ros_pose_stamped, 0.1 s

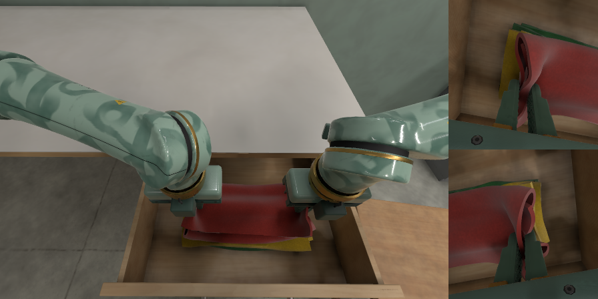R 378 -154 774, 7 0 -100, 0 -100 0, 6. L 385 59 775, 8 0 -100, 0 -100 0, 12. Base. Head 0 54. Camera 235 0 1163, 58 0 -81, 0 -100 0
right_pose: {position: {x: 0.3783, y: -0.1543, z: 0.7744}, orientation: {x: 0.999, y: -0.001, z: 0.035, w: 0.001}}
right_gripper: {position: 0.0064}
left_pose: {position: {x: 0.3849, y: 0.0592, z: 0.7752}, orientation: {x: 0.999, y: -0.001, z: 0.042, w: 0.000}}
left_gripper: {position: 0.0117}
base: {forward: 0.0000, left: 0.0000, turn_left: 0.000}
head: {pan: -0.001, tilt: 0.948}

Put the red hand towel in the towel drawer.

right_pose: {position: {x: 0.3815, y: -0.1550, z: 0.7434}, orientation: {x: 0.999, y: 0.000, z: 0.037, w: 0.000}}
right_gripper: {position: 0.0049}
left_pose: {position: {x: 0.3884, y: 0.0601, z: 0.7430}, orientation: {x: 0.999, y: -0.002, z: 0.043, w: 0.002}}
left_gripper: {position: 0.0063}
base: {forward: -0.0001, left: -0.0001, turn_left: 0.000}
head: {pan: -0.001, tilt: 0.950}
